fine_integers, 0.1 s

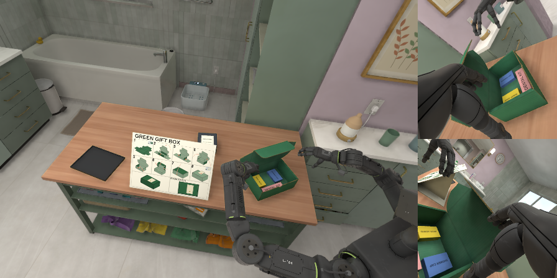R 526 -69 222, 40 29 -87, 67 55 49, 81, tips 13 -11 103, 18 89 104, 3 90 105, -10 90 102, -24 88 86. L 559 243 198, 10 -23 -97, -19 95 -25, 81, tips 13 11 103, 18 -89 104, 4 -89 106, -11 -90 102, -23 -87 86. Base. Camera 71 751 1074, 63 -35 -70, -41 -91 8
52618,-6859,22184,12120,25443,6536,8060,1262,-1052,10308,1759,8862,10440,319,8985,10504,-1022,8977,10232,-2354,8761,8590,55872,24277,19834,-3170,30240,-3733,8060,1261,1065,10319,1805,-8899,10429,358,-8904,10550,-1087,-8972,10232,-2313,-8725,8607,0,0,0

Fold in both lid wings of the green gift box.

54427,-9526,23510,9758,26579,6416,8060,1259,-1076,10370,1757,8953,10436,316,8968,10506,-1020,8978,10233,-2357,8779,8595,57190,24402,21320,-2950,28702,-4994,8060,1265,1079,10384,1814,-8942,10408,363,-8881,10551,-1082,-8968,10235,-2340,-8829,8529,0,-11,-1
